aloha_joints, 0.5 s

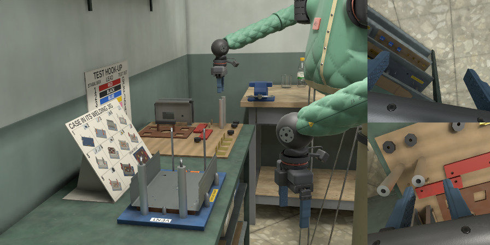R joints 88 117 -111 126 77 -71 39, 331 -686 217, 1 1 -100, 47 88 1, 42. L joints 84 83 -123 128 63 -61 53, 452 455 102, 0 0 -100, 0 100 0, 110. Torso joints 912. Base. Camera 872 1358 583, -16 -96 -24, -98 18 -4
[1.465, 1.446, -2.152, 2.236, 1.091, -1.059, 0.923, 1.00, 1.539, 2.036, -1.938, 2.192, 1.351, -1.234, 0.683, 0.38, 0.912, 0.000, 0.000, 0.000]

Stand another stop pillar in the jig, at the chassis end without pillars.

[1.467, 1.447, -2.151, 2.237, 1.093, -1.062, 0.921, 1.00, 1.531, 2.031, -1.981, 2.146, 1.330, -1.189, 0.660, 0.38, 0.911, 0.000, 0.000, 0.000]
